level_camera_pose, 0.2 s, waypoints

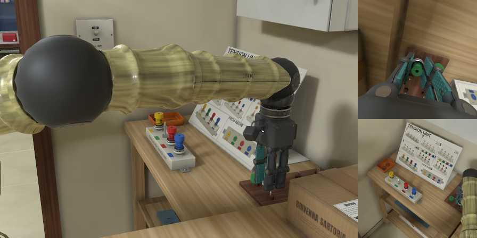R 208 423 813, 1 100 1, -33 0 95, 27. Camera 443, 0 33 94, 100 0 0
R552606453501600501467500595027

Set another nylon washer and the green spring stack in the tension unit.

R547601460500600500467500595024
